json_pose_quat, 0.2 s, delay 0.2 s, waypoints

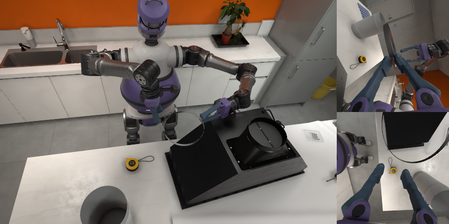R 555 -41 399, 4 18 -98, 97 -26 -1, 42. L 585 149 379, 31 -94 -10, 0 -11 99, 8. Camera 1070 -132 1034, -62 16 -76, 18 98 6
{"right": {"position": [0.555, -0.041, 0.399], "rotation": [0.062, -0.790, -0.606, -0.072], "gripper": 0.042}, "left": {"position": [0.585, 0.149, 0.379], "rotation": [0.659, 0.735, 0.105, 0.118], "gripper": 0.008}}

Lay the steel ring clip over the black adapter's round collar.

{"right": {"position": [0.642, -0.118, 0.369], "rotation": [0.115, -0.848, -0.477, -0.200], "gripper": 0.045}, "left": {"position": [0.603, 0.248, 0.429], "rotation": [0.608, 0.721, 0.226, 0.245], "gripper": 0.000}}
